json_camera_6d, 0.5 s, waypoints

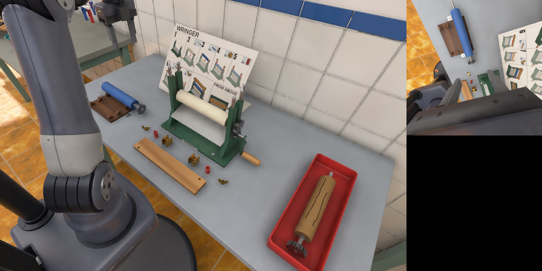R -266 -318 714, 0 68 73, 63 -56 53, 62. Camera 607, 2 -68 -73
{"arm": {"position": [-0.266, -0.318, 0.714], "rotation": [-0.774, -0.464, 0.431, 0.634, -0.563, 0.531], "gripper": 0.062}}

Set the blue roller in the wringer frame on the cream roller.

{"arm": {"position": [-0.355, -0.288, 0.816], "rotation": [-0.774, -0.468, 0.427, 0.633, -0.562, 0.532], "gripper": 0.062}}
